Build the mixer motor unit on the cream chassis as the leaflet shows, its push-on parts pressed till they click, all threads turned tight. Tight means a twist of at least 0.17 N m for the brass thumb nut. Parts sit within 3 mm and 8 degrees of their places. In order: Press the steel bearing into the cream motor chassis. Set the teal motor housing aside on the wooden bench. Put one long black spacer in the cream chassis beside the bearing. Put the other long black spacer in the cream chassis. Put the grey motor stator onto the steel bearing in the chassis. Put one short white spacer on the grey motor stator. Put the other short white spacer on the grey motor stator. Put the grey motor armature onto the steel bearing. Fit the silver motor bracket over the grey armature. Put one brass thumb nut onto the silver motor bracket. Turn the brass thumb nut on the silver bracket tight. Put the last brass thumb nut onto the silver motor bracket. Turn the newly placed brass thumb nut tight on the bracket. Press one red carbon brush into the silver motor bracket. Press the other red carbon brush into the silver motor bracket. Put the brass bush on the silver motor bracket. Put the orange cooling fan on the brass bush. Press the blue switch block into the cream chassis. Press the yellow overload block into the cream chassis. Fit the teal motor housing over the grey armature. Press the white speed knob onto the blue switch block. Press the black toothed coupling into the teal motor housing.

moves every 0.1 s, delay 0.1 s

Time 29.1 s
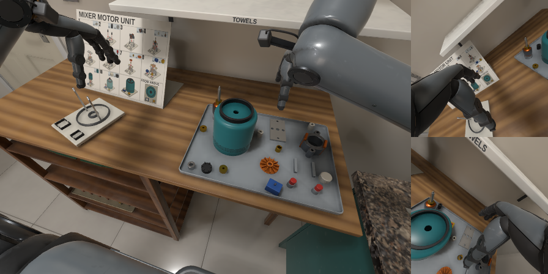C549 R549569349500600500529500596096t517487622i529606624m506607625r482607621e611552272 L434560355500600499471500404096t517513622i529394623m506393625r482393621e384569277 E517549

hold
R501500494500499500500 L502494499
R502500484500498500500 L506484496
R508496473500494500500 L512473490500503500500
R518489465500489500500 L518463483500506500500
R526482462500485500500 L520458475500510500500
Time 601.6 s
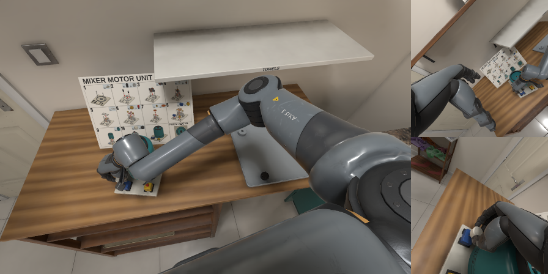C554 R425651316500600501402500518019t517528623i525565625m506564624r486543556e533571326 L396528283500600500500500400096t517513622i529394623m506393625r482393621e376547204 E480554

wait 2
R502501501
R502503500
R502505499
R502506499498500501500
R501505499
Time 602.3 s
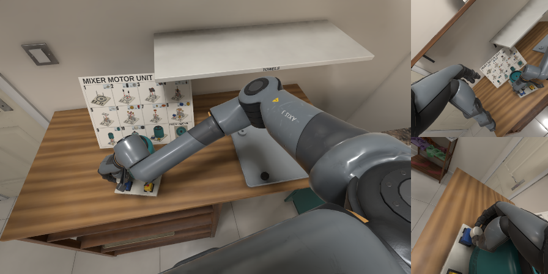C554 R426653316500600501402500519019t517528623i525565625m506564624r486543556e533572326 L396528283500600500500500400096t517513622i529394623m506393625r482393621e377547204 E480554

R501505499
R501506499
R501506500
R500506501
R501507501
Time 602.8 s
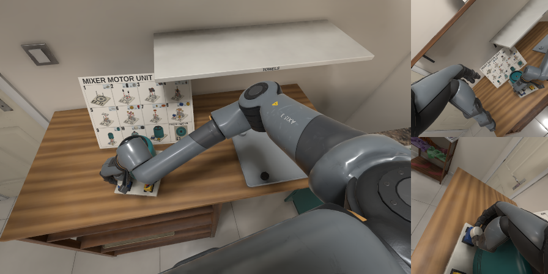C554 R426655315499600500402499518019t517529623i525565625m506564624r486543556e534574325 L396528283500600500500500400096t517513622i529394623m506393625r482393621e376547203 E480554

R501506501
hold
R501500501
hold
hold
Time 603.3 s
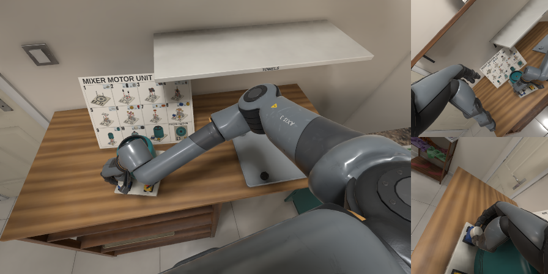C554 R426657315499600500402499518019t517529623i525565625m506564624r486543556e533575325 L396528283500600500500500400096t517513622i529394623m506393625r482393621e376547204 E480554

hold
hold
hold
Rt506546474i498473488m500476487
R501503501
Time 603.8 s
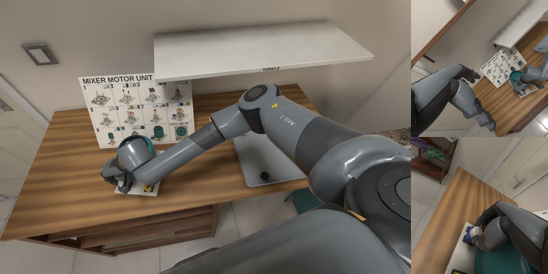C554 R426657315499600499402499518019t517529623i525565625m506564624r486543556e534575325 L396528283500600500500500400096t517513622i529394623m506393625r482393621e376547204 E480554

R501506501
R501508501
R501510501
R501512501
R501514501
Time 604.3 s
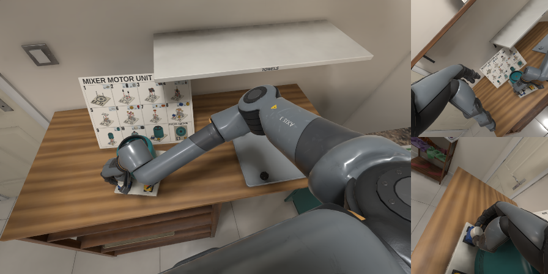C554 R425657315498600500402498518019t516529623i525565624m506564624r486543556e533576325 L396527283499600500500500400096t517513622i529394623m506393625r482393621e376547204 E480554

R501516501
R502518502
R502520502
R502522502
R502523501
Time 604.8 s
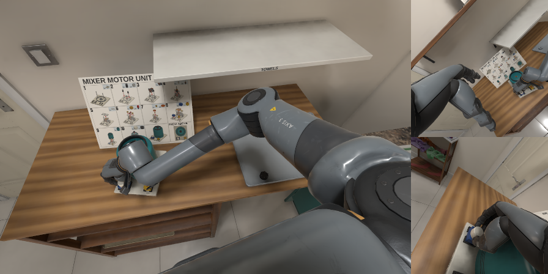C554 R424658316497600500402497518019t515527623i525563624m506563623r486543556e532577325 L396527283499600500500500400096t517513622i529394623m506393625r482393621e375548205 E480554

R498502503500500500500
hold
hold
Rt509549473i498476490m500479489
hold
